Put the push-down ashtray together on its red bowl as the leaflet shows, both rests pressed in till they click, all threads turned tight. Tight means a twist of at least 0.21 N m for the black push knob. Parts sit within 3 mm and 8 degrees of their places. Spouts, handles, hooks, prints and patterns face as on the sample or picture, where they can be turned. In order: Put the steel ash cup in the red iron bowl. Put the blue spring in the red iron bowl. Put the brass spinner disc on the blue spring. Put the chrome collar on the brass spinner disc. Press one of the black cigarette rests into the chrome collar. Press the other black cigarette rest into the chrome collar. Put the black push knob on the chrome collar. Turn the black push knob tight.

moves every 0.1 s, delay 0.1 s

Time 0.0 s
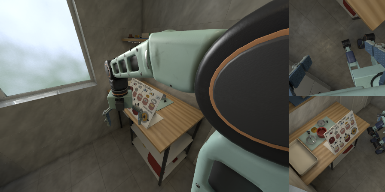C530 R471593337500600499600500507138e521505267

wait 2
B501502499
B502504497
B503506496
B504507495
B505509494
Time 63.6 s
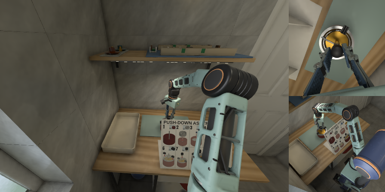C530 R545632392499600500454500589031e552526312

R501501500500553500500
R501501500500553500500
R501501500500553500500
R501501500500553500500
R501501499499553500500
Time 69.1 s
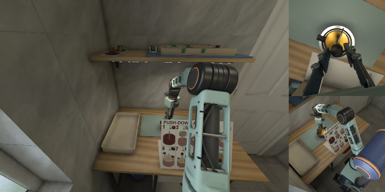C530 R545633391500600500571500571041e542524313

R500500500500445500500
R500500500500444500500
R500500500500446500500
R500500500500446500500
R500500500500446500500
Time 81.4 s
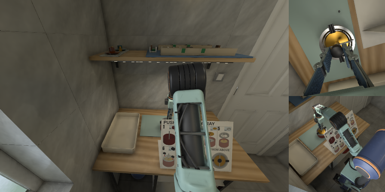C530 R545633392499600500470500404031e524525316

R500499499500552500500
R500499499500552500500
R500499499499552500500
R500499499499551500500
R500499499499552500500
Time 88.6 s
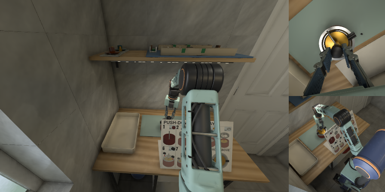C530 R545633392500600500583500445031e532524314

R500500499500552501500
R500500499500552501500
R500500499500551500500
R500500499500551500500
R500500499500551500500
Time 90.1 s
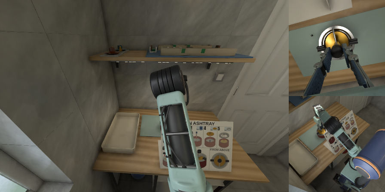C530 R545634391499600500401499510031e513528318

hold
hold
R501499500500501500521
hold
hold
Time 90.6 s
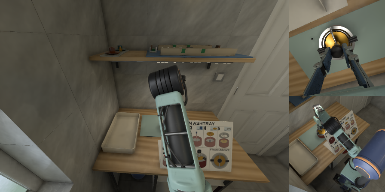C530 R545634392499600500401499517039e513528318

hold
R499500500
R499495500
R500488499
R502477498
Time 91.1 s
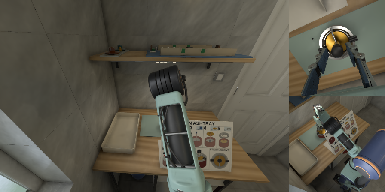C530 R545632391499600500402499517052e513528317

R505469495
R515474488
R526483480
R532491476
R533493476
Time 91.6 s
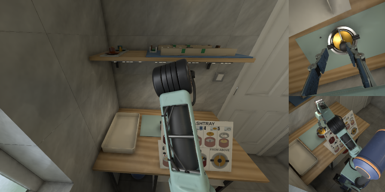C530 R553620385499600500401499517052e517521310

R532494476
R529494478
R522496484
R513497491
R506499495
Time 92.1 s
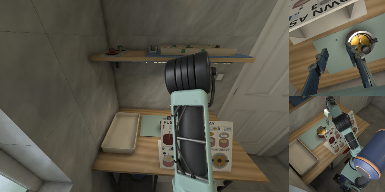C530 R568617374499600500402499517052e523518305

hold
hold
hold
hold
hold
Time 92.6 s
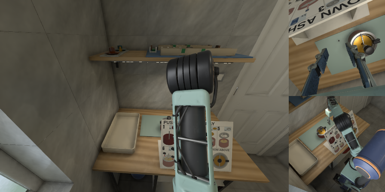C530 R569617373499600500401499517052e523517305

hold
hold
hold
hold
hold
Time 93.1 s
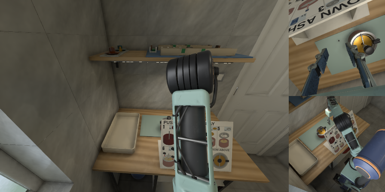C530 R569617373499600500401499517052e523517305

done
